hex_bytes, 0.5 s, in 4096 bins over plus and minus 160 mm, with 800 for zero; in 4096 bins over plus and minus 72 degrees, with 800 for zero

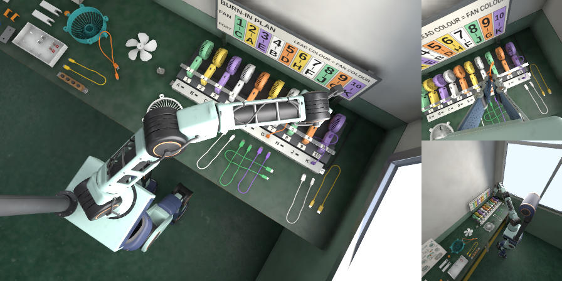R 304 910 287, 25 93 27, 75 -2 -66, 7. Base. Camera 1232, -1 98 20, 100 1 0

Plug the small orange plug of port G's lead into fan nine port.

8F8B6BCE088994373FFFF800800800
